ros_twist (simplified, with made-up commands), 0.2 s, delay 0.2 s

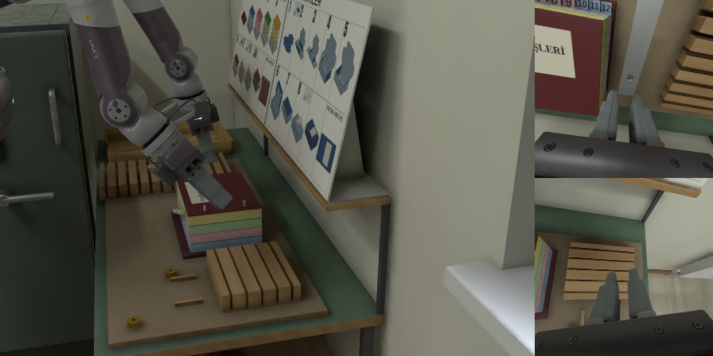R 517 -296 956, 64 -17 -75, 14 -93 34, 16. L 552 100 894, 22 0 -98, 1 100 0, 19. Base. Camera 374 -1288 1391, 21 91 -37, 97 -23 -2

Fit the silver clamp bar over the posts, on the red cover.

right_twist: {linear: {x: 0.000, y: -0.002, z: -0.001}, angular: {x: 0.00, y: 0.00, z: 0.00}}
right_gripper: {position: 0.016}
left_twist: {linear: {x: 0.001, y: -0.238, z: 0.042}, angular: {x: 0.01, y: -0.01, z: 0.03}}
left_gripper: {position: 0.000}
cmd_vel: {linear: {x: 0.000, y: 0.000}, angular: {z: 0.00}}
